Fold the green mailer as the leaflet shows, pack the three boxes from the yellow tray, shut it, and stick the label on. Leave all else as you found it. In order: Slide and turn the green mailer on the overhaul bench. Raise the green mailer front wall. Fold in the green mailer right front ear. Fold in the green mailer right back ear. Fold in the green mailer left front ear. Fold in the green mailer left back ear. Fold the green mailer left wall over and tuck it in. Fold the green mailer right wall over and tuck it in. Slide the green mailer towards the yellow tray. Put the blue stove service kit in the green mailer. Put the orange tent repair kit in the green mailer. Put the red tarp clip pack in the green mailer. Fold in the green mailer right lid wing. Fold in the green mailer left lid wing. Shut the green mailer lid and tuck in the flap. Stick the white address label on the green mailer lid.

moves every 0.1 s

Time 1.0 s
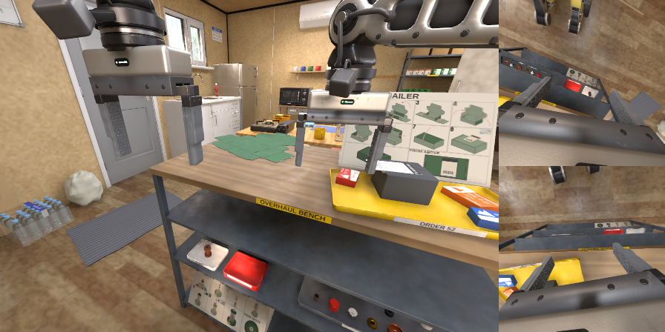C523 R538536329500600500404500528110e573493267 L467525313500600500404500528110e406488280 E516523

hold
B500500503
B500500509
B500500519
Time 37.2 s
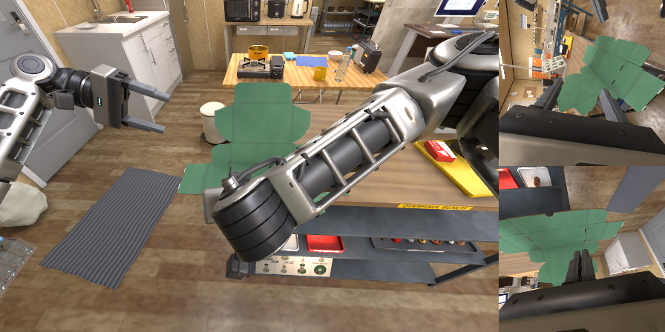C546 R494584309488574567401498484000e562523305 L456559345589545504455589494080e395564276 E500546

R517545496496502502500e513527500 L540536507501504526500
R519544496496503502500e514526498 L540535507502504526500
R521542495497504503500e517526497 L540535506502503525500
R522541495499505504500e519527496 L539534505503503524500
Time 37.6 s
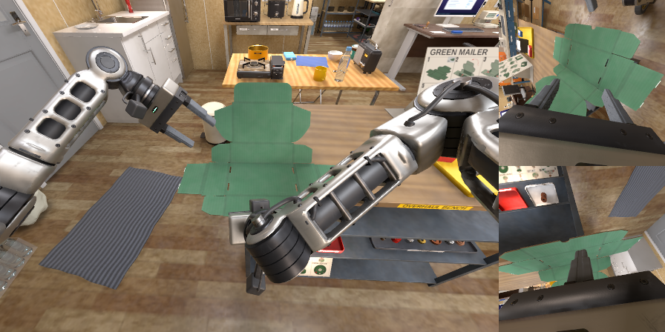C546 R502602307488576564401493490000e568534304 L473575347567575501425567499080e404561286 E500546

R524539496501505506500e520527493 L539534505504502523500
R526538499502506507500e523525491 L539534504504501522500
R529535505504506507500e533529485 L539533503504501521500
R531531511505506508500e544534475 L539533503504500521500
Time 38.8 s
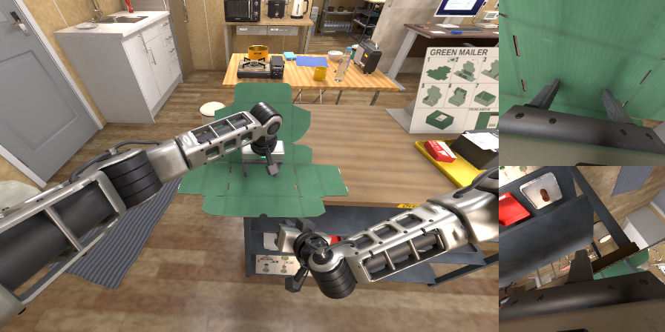C545 R525623315485564575403474502000e596555287 L509614350500599514400500502080e451559300 E500546

R500487506 L500508500
R500484501498500501500
R500480500494498503500e510480499
R501478501490497504500e515471498
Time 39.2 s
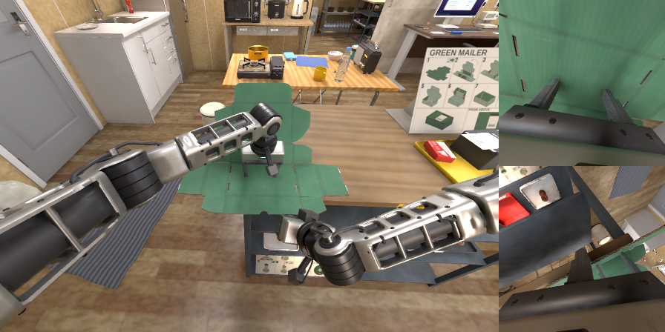C545 R525617316482568571404472502000e599550287 L509614351500599514400500502080e451559300 E500546

R500475505488496504500e517466496
R500473509487496505500e516463494 L500507499500501500500
R500473516486495506500
R500477522488495506500
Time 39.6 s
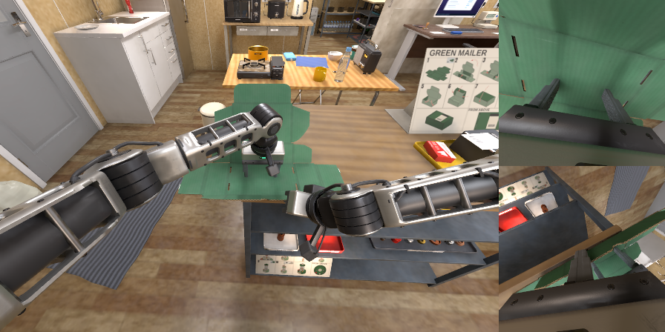C545 R525606320472579554406465502000e606535285 L509614351500599515400500502080e451559300 E500546

R500484529493497506500 L500508499
R501493532498499506500
R501501532
R501507529
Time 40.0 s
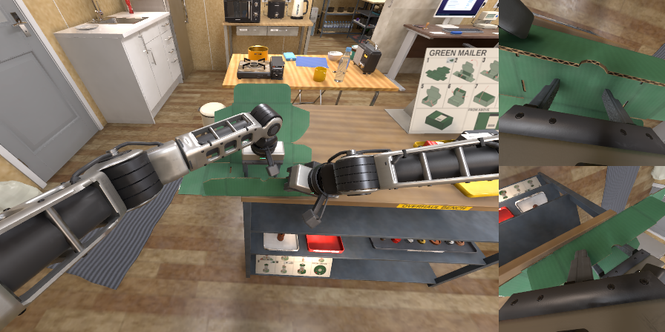C545 R525604332466579550409459502000e607530284 L509614351500599515400500502080e451559300 E500546

R501510523
R501511516e494502506
R501508509
R501503503500501500500
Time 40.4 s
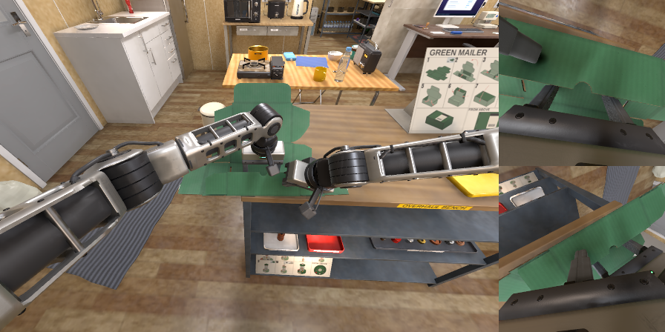C545 R525607336465579551409459502000e604530287 L509614351500599515400500502080e451559300 E500546

R501496493
R501491482
R501492474500500498500
R500497471500500496500e504501495
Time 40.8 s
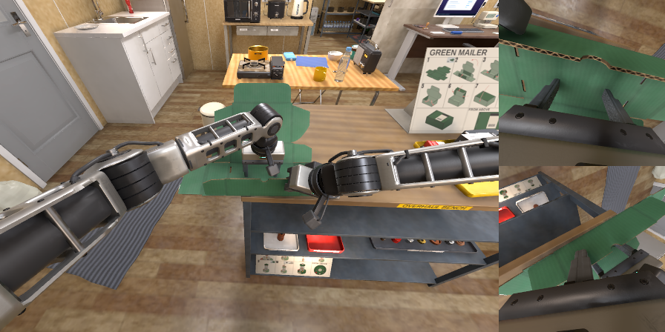C545 R525603328467579551408461502000e607530284 L509614351500599515400500502080e451559300 E500546

R500506470503502495500e499509501 Le501503499
R499513473506503494500e495517505
R499510484e495514504
R500504495502500499500e498505501
